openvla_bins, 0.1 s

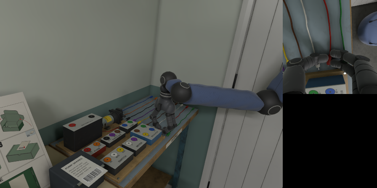R 100 182 961, -9 94 33, 70 29 -65, 4, tips 0 -16 159, 15 10 161, -15 12 160. Base. Camera 1304, 8 -94 -33

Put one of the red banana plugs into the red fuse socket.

128 128 128 128 128 128 4 128 128 128 128 127 128 128 128 128 128 128 128
